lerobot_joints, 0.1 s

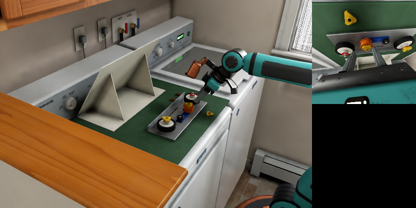R joints -2 -25 117 8 56 -15, 517 43 98, 53 14 -83, -25 97 0, 48. Camera 56 1133 743, 45 -73 -51, -84 -54 3
{"j1.pos": -2.0, "j2.pos": -25.3, "j3.pos": 116.8, "j4.pos": 8.3, "j5.pos": 55.9, "j6.pos": -15.2, "grip.pos": 43}

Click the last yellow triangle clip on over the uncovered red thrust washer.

{"j1.pos": -4.7, "j2.pos": -27.8, "j3.pos": 118.9, "j4.pos": -2.0, "j5.pos": 56.1, "j6.pos": 3.7, "grip.pos": 43}
